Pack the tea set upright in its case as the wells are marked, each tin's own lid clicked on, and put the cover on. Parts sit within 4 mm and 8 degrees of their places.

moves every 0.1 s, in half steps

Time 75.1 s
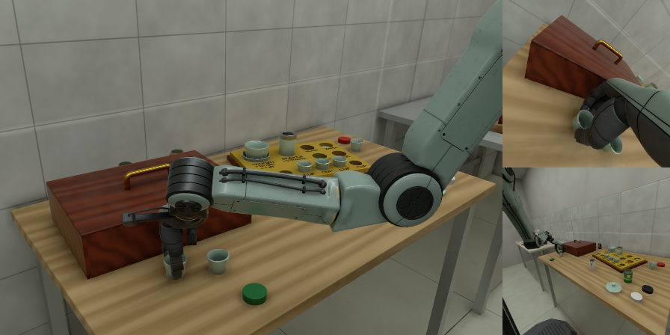C523 R469632433499600502474498597036t520527648i531582650m508582650r486548576e567578411

R500496500t500509499i500496499m500495499r500500497
R500480500r500500497
R500458503r500501497
R504432511t501510498i499496499m500495498r500501497
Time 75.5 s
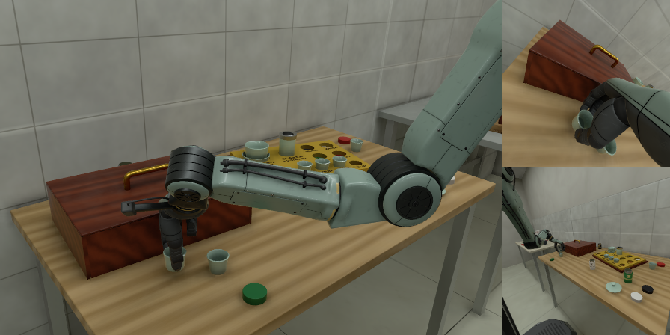C523 R469625433499600502474498597036t520527649i531582650m508582650r486549572e567578411

R509412520r500501497
R519410538500496500500t501511498i499495499m500494498r500501497
R526420554500494500500t501512498r500501497
R532436569501494498500i499494499m500493498r500501498
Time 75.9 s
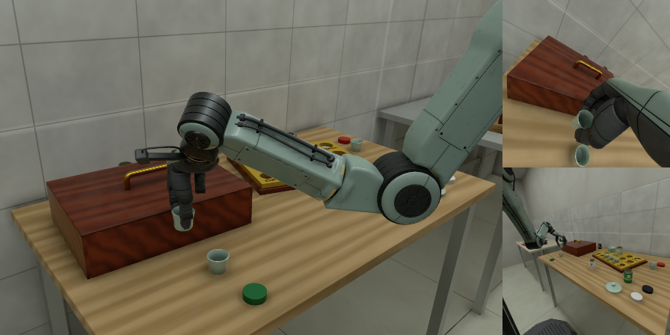C523 R473607443499600502471498596036t520527649i531582650m508582650r486550568e568579414

R535450581501494498500r500502498
R539466590500492500500
R543480593500492500500
R544492596501494498500
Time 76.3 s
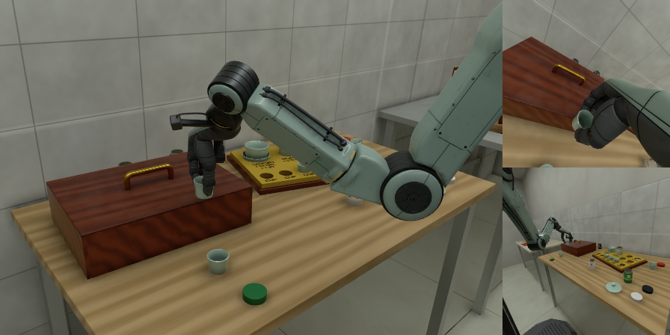C523 R482600463499600502465498594035t520527649i531581650m508582650r486552567e573581421

R543500593501494498500
R542502595502492501500
R543504593502492501500
R543504593500492500500
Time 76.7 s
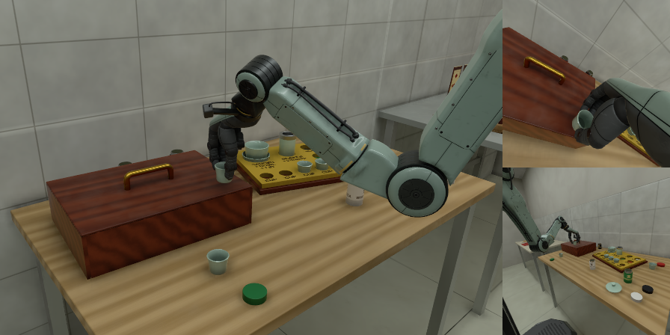C523 R492601484499600502460498591035t520527649i531581650m508582650r486552567e579583428

R543504593501492498500
R542504595503494500500
R542504595502494501500
R543506593502492501500
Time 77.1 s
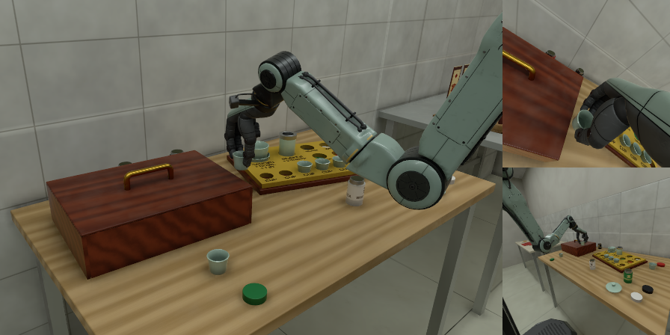C523 R501602505499600502454498589035t520527649i531581650m508582650r486552567e583583435

R543508593502492501500
R543510593500494500500
R543516593501494498500
R540526591503494500500
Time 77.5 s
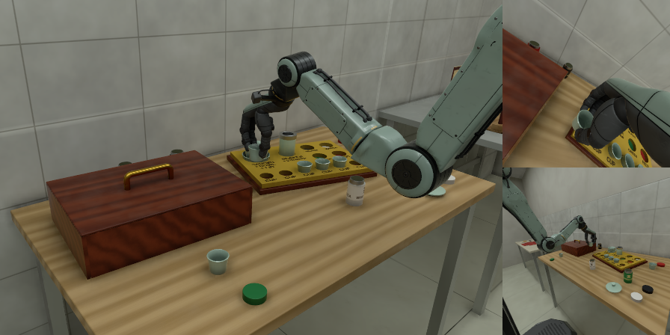C523 R511605525499600501449498586035t520527649i531581650m508582650r486552567e585582443

R538538587502494501500
R533552575502496501500
R528566558
R517562534
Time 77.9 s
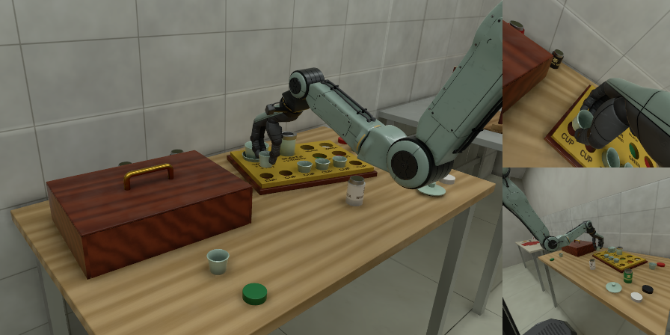C523 R518617541499600501447498585035t520527649i531581650m508582650r486552567e588580449

R506548512
R500526500
R500510497
R498500499
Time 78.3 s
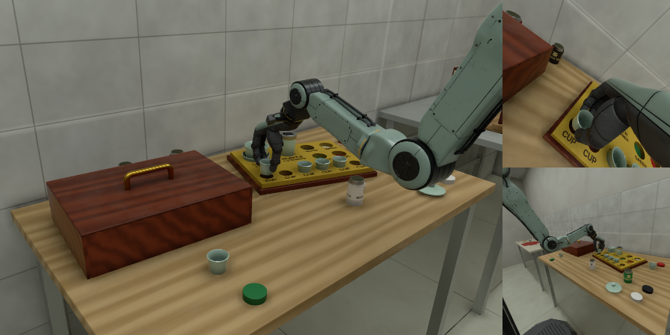C523 R518622541498600502447497585035t520527649i531581650m508582650r486552567e588581449

R500500500500498500500
hold
hold
hold
R500502497501500498500
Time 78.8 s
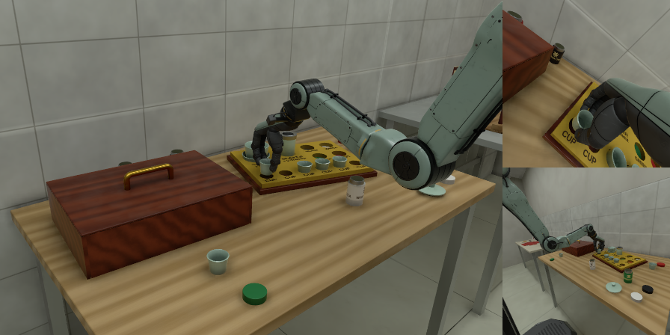C523 R518622541499600502446497584035t520527649i531581650m508582650r486552567e588581449

R498508496
R498518496501500498500
R500528500
R500524500
